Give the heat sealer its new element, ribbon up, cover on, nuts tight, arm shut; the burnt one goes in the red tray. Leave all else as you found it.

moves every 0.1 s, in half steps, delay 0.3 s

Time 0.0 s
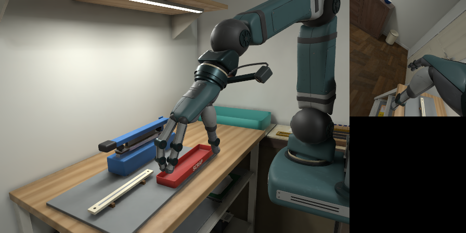C515 R509550357501600499420500440096t515488623i521606624m504606625e598478431

hold
Rm500498500
Ri498500500m500481499
Ri496500500m500456485
Ri495500500m501444462
Ri496500500m502456456
Rm502480467
Rm501495485
Rm501498493
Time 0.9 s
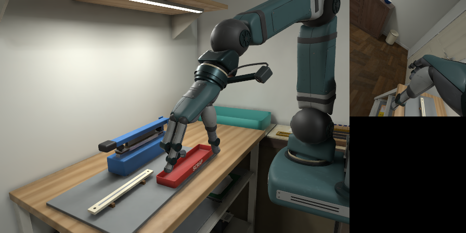C515 R509550357501600499420500440077t515488623i517605624m505555602e598478431

Rm500500495
Rm500500496 B500500498
B499500491
B498500482
B497500472
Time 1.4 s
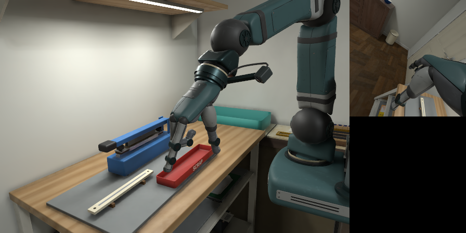C515 R509550357501600499420500440072t515488623i516605624m506543575e598478431

B497500463
R499500503 B496500455
B495500447
B494500440
B494500433
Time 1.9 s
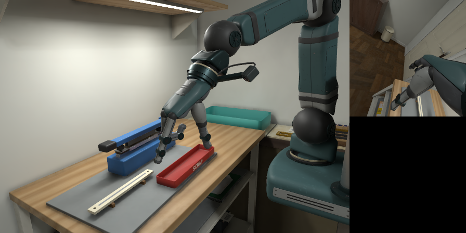C515 R504550367500600499415500448072t515488623i516605624m506544574e599478432

R499500501 B494500428
B493501424
B493501420
B492501417
B492501415
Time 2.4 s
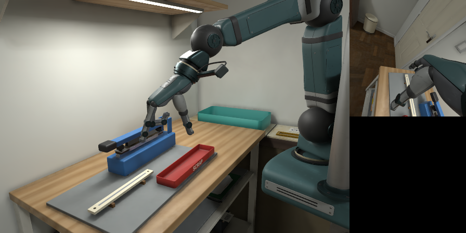C515 R494550394500600499405500469072t515488623i516605624m506544574e602478434

B492501414
B492501415
R501500503 B492501416
B493501418
B493501422
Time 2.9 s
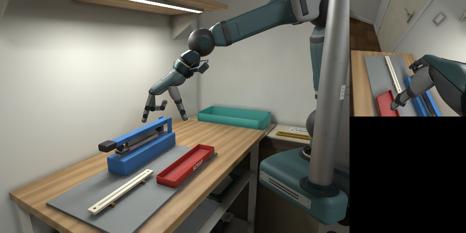C515 R493550430500600499400500499072t515488623i516605624m506544574e607478436

B493501426
B494501431
B495501437
R500500502 B495501444
B495501452
